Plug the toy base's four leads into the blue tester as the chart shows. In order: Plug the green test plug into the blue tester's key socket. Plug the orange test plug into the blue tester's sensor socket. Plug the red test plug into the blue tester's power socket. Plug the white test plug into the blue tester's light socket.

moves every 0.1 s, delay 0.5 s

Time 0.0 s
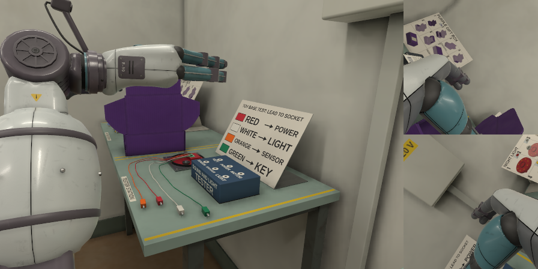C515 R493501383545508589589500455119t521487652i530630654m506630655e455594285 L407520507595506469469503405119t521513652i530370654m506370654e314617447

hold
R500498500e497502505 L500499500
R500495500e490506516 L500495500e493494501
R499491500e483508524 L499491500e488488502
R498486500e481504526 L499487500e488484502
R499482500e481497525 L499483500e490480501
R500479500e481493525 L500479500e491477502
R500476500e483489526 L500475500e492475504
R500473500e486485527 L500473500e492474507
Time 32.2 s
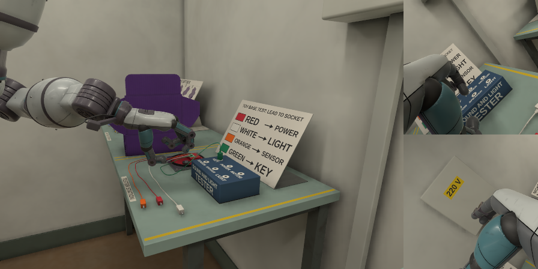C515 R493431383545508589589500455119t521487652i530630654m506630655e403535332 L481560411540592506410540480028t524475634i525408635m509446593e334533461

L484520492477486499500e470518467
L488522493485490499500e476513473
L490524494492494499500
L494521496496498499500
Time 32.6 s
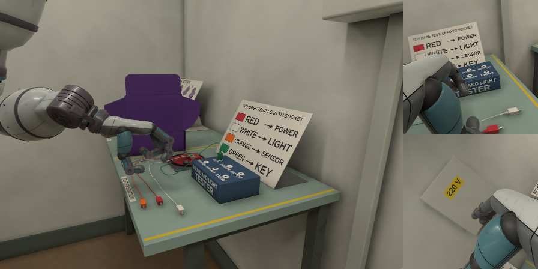C515 R493431383545508589589500455119t521487652i530630654m506630655e403535332 L468565404544586473422522441028t524475634i525408635m509446593e317544448

L497515499
L499507500
L500503500
hold
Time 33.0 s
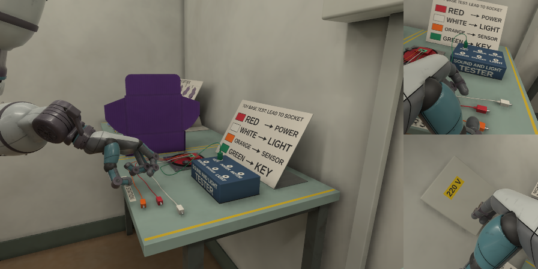C515 R493431383545508589589500455119t521487652i530630654m506630655e403535332 L462574399552574457435502424028t524475634i525408635m509446593e306550437

hold
L504501496t500498500i500502500
L508502492500499501500t499495500i500505500
L511506490501499501500i500505500
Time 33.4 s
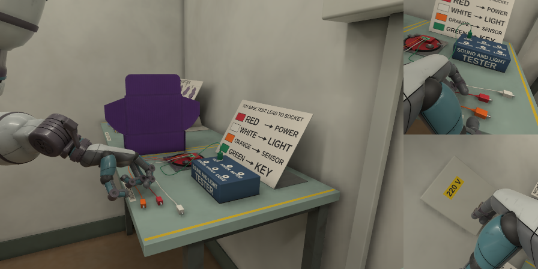C515 R493432383545508589589500455119t521487652i530630654m506630655e403535332 L461579399553573456436501424028t524475634i525408635m509446593e304551435

L512509490501499501500t500496500i501505500
L507511493t500497500i500505500
L502510497i500504500e503502496
L500508499t500498500i500503500e501500499
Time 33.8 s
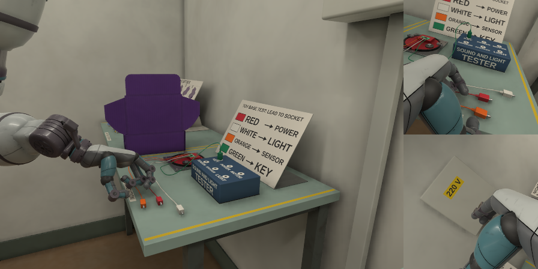C515 R493432383545508589589500455119t521487652i530630654m506630655e403535332 L462580397553573456436500423027t524475634i525410635m509446593e306552433

L500505501t500497500e500500499
Lt500501500e500500499
Lt500498499i501504499m500500499
Lt500495498i501507498m500501496
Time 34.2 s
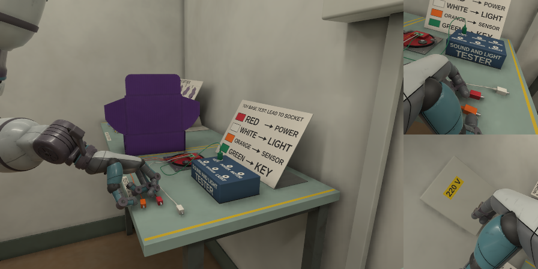C515 R493432383545508589589500455119t521487652i530630654m506630655e403535332 L466583394552574457437500423018t524469634i525416635m509446593e309554429

Lt500493498i501508497
Lt499499501i499496501m500500502
Lm500500503
Lt498504502
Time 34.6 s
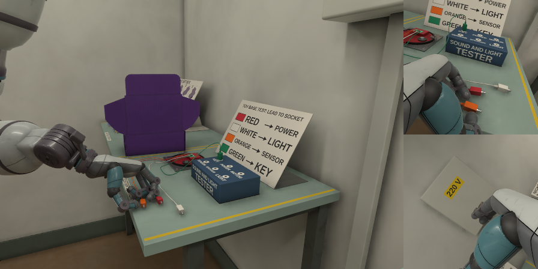C515 R493432383545508589589500455119t521487652i530630654m506630655e403535332 L466585394552574457437500423015t525467633i526419635m509446593e309554429

Lm500499501
Lt499499500i500503500
Lt499496500i500505500
hold
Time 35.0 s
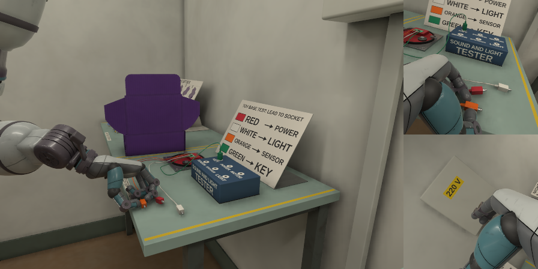C515 R493432383545508589589500455119t521487652i530630654m506630655e403535332 L466585394552574457437500423008t525463632i526422634m509447591e309554429

Li500505500
Li500505500
Lt499498500i500505500
Lt499497500i500499500
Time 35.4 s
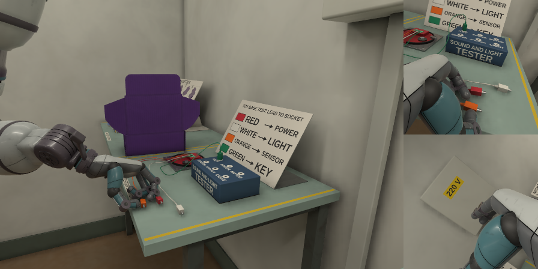C515 R493432383545508589589500455119t521487652i530630654m506630655e403535332 L466585394552574457437500423010t525463633i526420635m509446593e309554429

Lt499501500i500501500
Lt500494498i501507497m500500498
Lt501488494i503514493m500501496
Lt502481491i504518490
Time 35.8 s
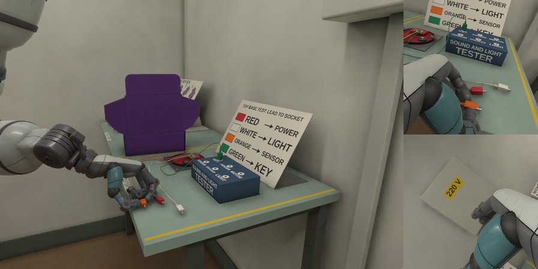C515 R493432383545508589589500455119t521487652i530630654m506630655e403535332 L466585394552574457437500423005t525461633i527426636m509446593e309554429

Lm500500496
Lt501484493i503515492m500500496
Lt502481491i504517490m500500496
Lt501483492i503516491m500500496
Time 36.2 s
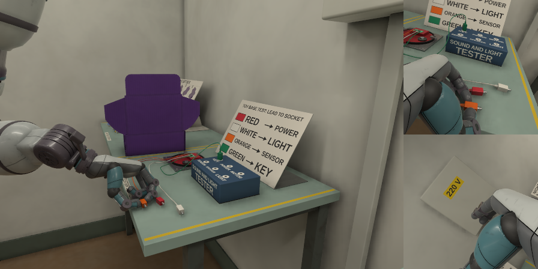C515 R493432383545508589589500455119t521487652i530630654m506630655e403535332 L466585394552574457437500423001t525459633i527429635m509446592e309554429

Lt502481491i504518490m500500496
Lm500500496
Lm500500496
Li504518489m500499497
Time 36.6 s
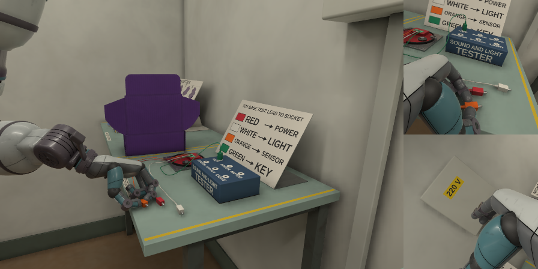C515 R493432383545508589589500455119t521487652i530630654m506630655e403535332 L466585394552574457437500423000t525458633i528430635m509446586e309554429

L501491501
L503479502501500500500
L507467506507504501500t501484492i503515491m500499499e516492520
L511463509515510501500t501488494i502512493m500499498e526485536
